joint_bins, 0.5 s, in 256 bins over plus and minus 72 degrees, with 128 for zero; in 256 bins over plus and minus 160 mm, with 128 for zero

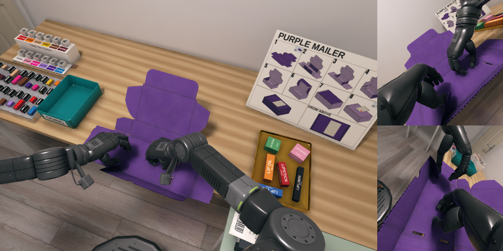R joints 63 37 -88 93 86 -43 -32, 426 -58 17, 0 1 -100, 17 99 1, 20, tips 16 31 123, 21 66 125, 4 66 125, -12 68 121, -28 70 109. L joints 23 38 -57 124 2 -59 56, 398 60 60, 25 -21 -95, -91 30 -30, 32, tips 15 -25 124, 21 -72 126, 4 -72 125, -12 -72 122, -28 -74 109. Torso joints 335. Base. Camera 132 -253 754, 54 18 -83, 34 -94 2

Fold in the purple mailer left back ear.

128 128 128 128 128 128 128 64 128 128 128 128 128 128 128 128 128 128 128 128 128 128 128 160 161 108 105 210 185 90 93 127 130 128 128 128 128 128 128 128 128 128 128 128 128 128 128 128 128 128
